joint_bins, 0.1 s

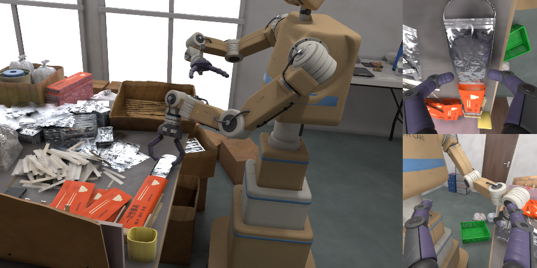R joints 49 34 -37 84 -84 45 112, 330 -94 288, -35 93 -7, 93 36 0, 126, tips 0 -74 146, 0 74 147. L joints 38 -2 -45 66 6 -103 26, 460 172 27, 12 38 -92, -99 12 -8, 53, tips 0 37 136, 0 -33 132. Torso joints 503. Camera 291 1254 725, 3 -89 -46, -99 -7 7

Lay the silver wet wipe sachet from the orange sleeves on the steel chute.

128 128 128 128 128 128 128 255 128 128 128 128 128 128 128 128 128 131 128 125 128 126 128 129 129 128 126 131 128
